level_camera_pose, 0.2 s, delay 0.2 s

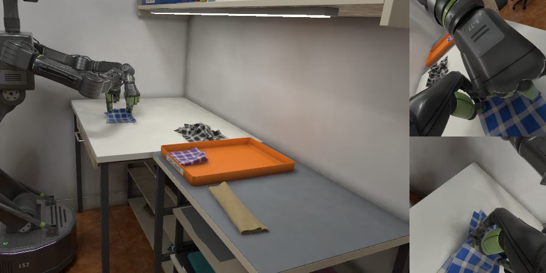R -477 470 1844, 1 100 1, -41 0 91, 0, tips 14 34 125, 24 47 124, 8 50 125, -10 43 56, -22 42 51. L -380 470 1871, 1 100 -1, -42 1 91, 0, tips 17 -35 125, 25 -49 125, 6 -48 125, -10 -43 56, -22 -42 51. Base. Camera 1318, 2 30 95, 100 -7 0
R381617711501600501459500591000t500500500i500500500m500500500r500500500l500500500 L405618718501600499458501591000t500500500i500500500m500500500r500500500l500500500 B500500500

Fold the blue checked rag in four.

Rt503527490i496491496m497491495r499500500l501499500 L405617718t501478492i496511495m498509494
